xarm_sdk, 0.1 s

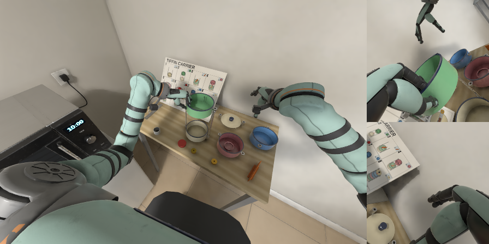R 535 -111 265, 31 7 -95, 93 20 32, 81, tips 13 -10 103, 18 89 104, 3 90 105. L 469 157 226, 18 -30 -94, -52 78 -35, 0, tips 12 -35 104, 17 -44 105, 2 -45 105. Base. Head 20 47. Camera 84 27 593, 61 23 -75, 34 -94 -1
right.set_servo_cartesian([535.3, -110.6, 265.5, 161.6, 0.0, 102.4])
right.set_gripper_position(850)
right.move_thumb(12.8, -10.5, 103.3)
right.move_index(17.8, 89.1, 104.2)
right.move_middle(3.5, 89.7, 105.2)
left.set_servo_cartesian([469.3, 156.7, 225.9, -159.6, -0.8, -146.6])
left.set_gripper_position(0)
left.move_thumb(12.1, -35.5, 103.6)
left.move_index(17.2, -44.2, 105.1)
left.move_middle(2.1, -44.9, 104.9)
base.move(0.0, 0.0, 0.0)
head.move(20.0, 47.2)

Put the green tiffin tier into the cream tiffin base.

right.set_servo_cartesian([535.2, -110.7, 265.5, 161.5, 0.0, 102.4])
right.move_thumb(12.6, -10.3, 103.3)
right.move_index(17.8, 89.0, 104.3)
right.move_middle(3.4, 89.6, 105.3)
left.set_servo_cartesian([469.6, 156.3, 217.6, -159.4, -0.8, -146.6])
left.move_thumb(18.7, -66.6, 84.6)
left.move_index(15.6, -21.4, 92.1)
left.move_middle(4.6, -31.5, 96.5)
base.move(0.1, 0.1, 0.0)
head.move(19.9, 47.2)
